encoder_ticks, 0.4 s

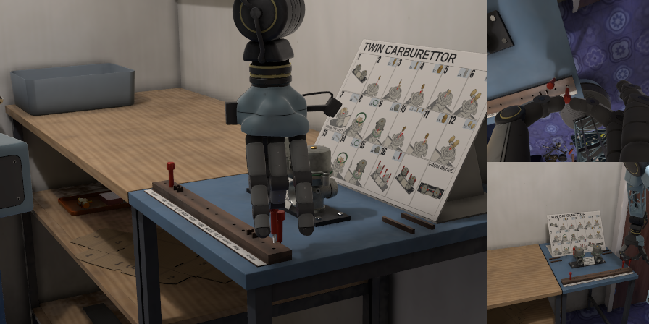R joints -35 42 -54 128 58 40 60, 554 -79 888, 0 0 -100, -51 -86 0, 7, tips 0 -17 158, 30 96 176, 0 13 160, -30 105 172. Torso joints 510. Base. Camera -172 -953 1232, 59 77 -24, 79 -62 -3
1649,2525,1437,3504,2706,2501,2731,7,0,-17,158,30,96,176,0,13,160,-30,105,172,510,0,0,2048

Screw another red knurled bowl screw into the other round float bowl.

1641,2520,1425,3504,2697,2509,2721,0,0,-11,155,30,95,177,0,3,155,-30,108,170,510,0,0,2048
